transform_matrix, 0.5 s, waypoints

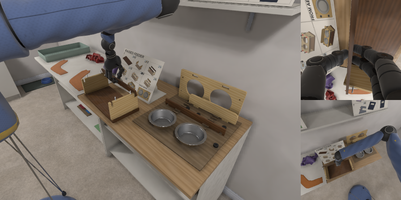R 770 -15 164, 25 16 -95, -95 23 -22, 4, tips 0 -15 176, 15 11 177, -15 11 178. Base. Camera 55 -794 685, 68 48 -56, 58 -82 0
matrix: -0.185 -0.949 0.255 0.770 -0.961 0.229 0.158 -0.015 -0.208 -0.216 -0.954 0.164; gripper: 0.004; thumb: 0.000 -0.015 0.176; index: 0.015 0.011 0.177; middle: -0.015 0.011 0.178
base: 0.000 0.000 0.000

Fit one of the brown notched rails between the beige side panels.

matrix: -0.232 -0.972 0.043 0.776 -0.948 0.235 0.214 -0.017 -0.218 0.009 -0.976 0.162; gripper: 0.000; thumb: 0.000 0.007 0.166; index: 0.015 -0.006 0.170; middle: -0.015 -0.010 0.168
